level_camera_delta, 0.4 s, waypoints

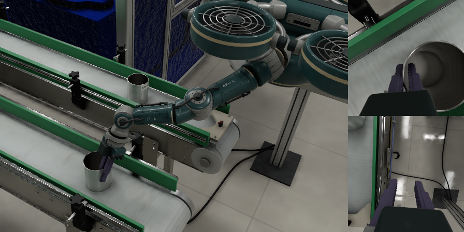R 156 778 1404, -12 99 7, 47 0 88, 29. L -159 935 796, -30 93 -22, -58 0 81, 7. Camera 1006, 5 64 77, 100 -8 0

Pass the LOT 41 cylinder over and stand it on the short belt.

R499500500 L498499500501500500517
